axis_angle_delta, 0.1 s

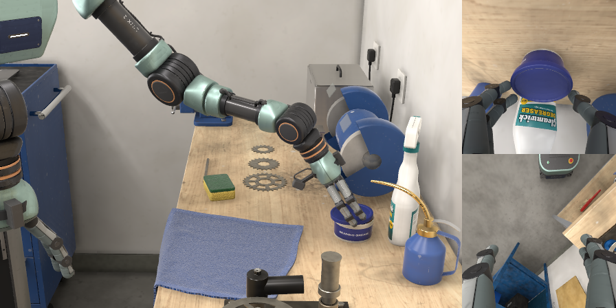R 657 -237 242, 0 0 -100, 0 100 0, 126, tips 0 -75 146, 12 74 147, -12 74 147. L 625 561 67, 46 35 -82, -67 74 -6, 85, tips 0 56 146, 12 -51 146, -12 -42 147. Camera 1372 -525 710, -67 64 -37, 69 72 0

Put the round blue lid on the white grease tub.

right position: 0.0 0.0 0.0; rotation: 0.31 -0.92 -0.24 0.1
left position: 0.3 0.3 -0.1; rotation: -0.89 0.45 0.01 0.4; gripper: 7.1; thumb: 0.0 -0.6 0.0; index: 0.0 0.7 0.0
